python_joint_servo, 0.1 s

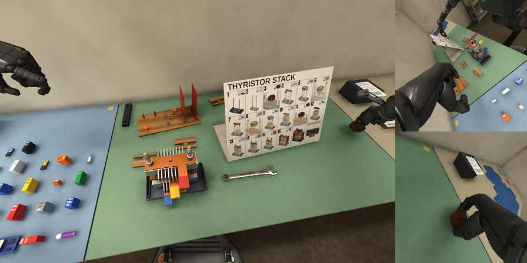R joints 79 65 -88 47 -108 45 -142, 537 -690 51, 0 0 -100, 71 -71 0, 44, tips 15 16 124, 23 75 125, 7 76 125, -9 40 58, -21 40 53. L joints 109 72 -81 81 129 -104 -69, 407 401 318, 0 0 -100, 0 100 0, 30, tips 16 -16 107, 16 -78 108, 7 -43 74, -10 -41 66, -21 -39 60. Torso joints 259. Base. Head 0 48. Camera 104 -1 562, 62 0 -79, 0 -100 0
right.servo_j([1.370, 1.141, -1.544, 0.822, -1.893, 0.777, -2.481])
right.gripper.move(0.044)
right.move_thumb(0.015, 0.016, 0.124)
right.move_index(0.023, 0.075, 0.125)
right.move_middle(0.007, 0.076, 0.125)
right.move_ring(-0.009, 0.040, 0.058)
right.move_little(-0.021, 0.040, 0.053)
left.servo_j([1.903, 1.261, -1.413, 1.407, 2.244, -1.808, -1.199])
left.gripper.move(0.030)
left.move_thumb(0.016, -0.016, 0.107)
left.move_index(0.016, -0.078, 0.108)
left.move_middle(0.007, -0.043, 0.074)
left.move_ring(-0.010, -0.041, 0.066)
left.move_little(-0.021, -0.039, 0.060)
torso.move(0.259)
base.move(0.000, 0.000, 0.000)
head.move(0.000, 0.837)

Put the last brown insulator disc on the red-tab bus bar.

right.servo_j([1.389, 1.150, -1.539, 0.834, -1.897, 0.799, -2.488])
right.gripper.move(0.030)
right.move_thumb(0.015, 0.031, 0.122)
right.move_index(0.023, 0.068, 0.124)
right.move_middle(0.007, 0.069, 0.123)
right.move_ring(-0.010, 0.041, 0.057)
right.move_little(-0.021, 0.040, 0.052)
left.move_thumb(0.016, -0.015, 0.107)
left.move_index(0.016, -0.078, 0.107)
left.move_middle(0.007, -0.044, 0.073)
left.move_little(-0.021, -0.039, 0.059)
head.move(0.002, 0.837)
